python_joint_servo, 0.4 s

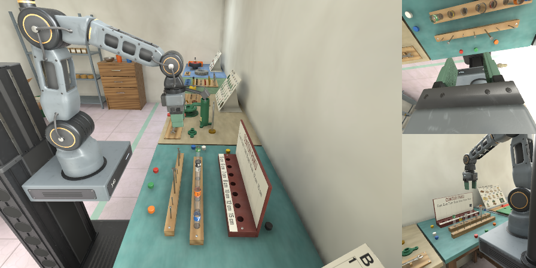R joints -2 0 111 0 65 2, 436 13 1097, 7 0 -100, -1 -100 0, 55. Torso joints 493. Base. Camera 495 -596 1388, 3 87 -50, 100 -2 2
arm.servo_j([-0.035, -0.002, 1.935, 0.000, 1.142, 0.043])
arm.gripper.move(0.055)
torso.move(0.493)
base.move(0.000, 0.000, 0.000)

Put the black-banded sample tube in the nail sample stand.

arm.servo_j([0.051, 0.187, 1.957, 0.008, 0.858, -0.040])
arm.gripper.move(0.034)
